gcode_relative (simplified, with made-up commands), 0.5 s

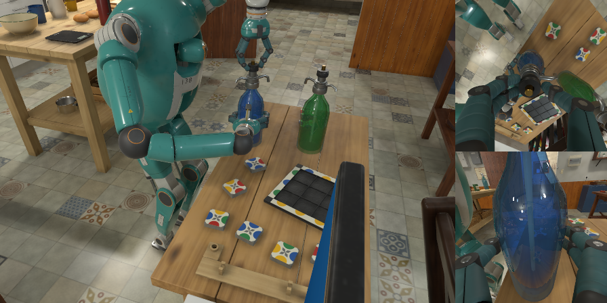R 389 -12 113, -30 94 -15, 95 30 0, 86, tips 0 -51 145, 12 53 147, -12 52 147. L 390 -6 301, -1 0 -100, 72 69 0, 33, tips 0 25 145, 12 -25 146, -12 -25 146. Base. Camera 798 -975 708, -37 72 -59, 89 46 1

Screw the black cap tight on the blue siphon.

T1 G91 G1 X0.0 Y0.0 Z0.0 A0.0 B0.0 C0.0 S70.9
T2 G91 G1 X-0.2 Y-0.3 Z0.2 A0.0 B0.1 C-14.7 S20.6
T2 M100 (thumb) 0.0 -9.1 -2.7
T2 M100 (index) 0.0 7.2 -1.8
T2 M100 (middle) 0.0 4.3 -1.8
